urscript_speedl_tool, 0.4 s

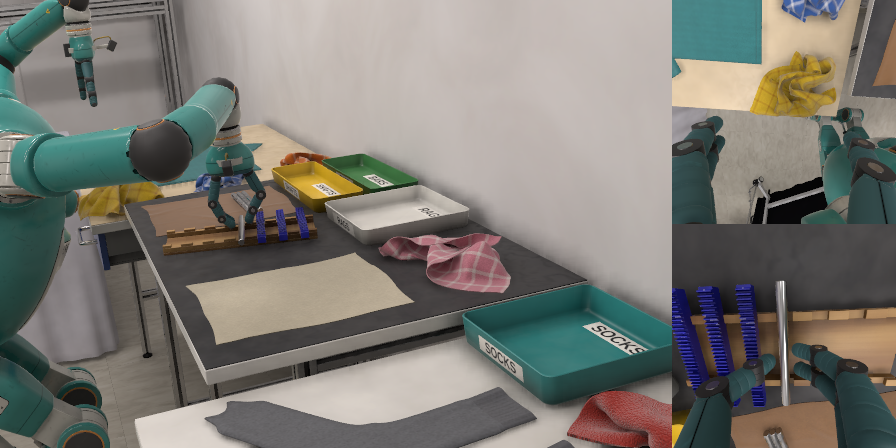R -223 455 1533, 4 100 1, -99 5 -12, 18, tips 0 -18 145, 12 17 146, -12 18 146. L -625 268 2042, 0 100 0, 36 0 -93, 126, tips 0 75 145, 12 -74 147, -12 -74 147. Base. Camera 498, -2 30 95, 100 8 0

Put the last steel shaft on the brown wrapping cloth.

speedl(in_tool([0.000, 0.005, 0.020, 0.44, 0.00, 0.00]), a=5) # right
rq_move(217) # right
set_thumb([0.000, -0.012, 0.004]) # right
set_index([0.000, 0.012, 0.004]) # right
set_middle([0.000, 0.007, 0.003]) # right
speedl(in_tool([0.000, 0.000, 0.000, 0.00, 0.00, 0.00]), a=5) # left
rq_move(0) # left
set_thumb([0.000, 0.000, 0.000]) # left
set_index([0.000, 0.000, 0.000]) # left
set_middle([0.000, 0.000, 0.000]) # left
set_base([0.000, 0.000, 0.000])
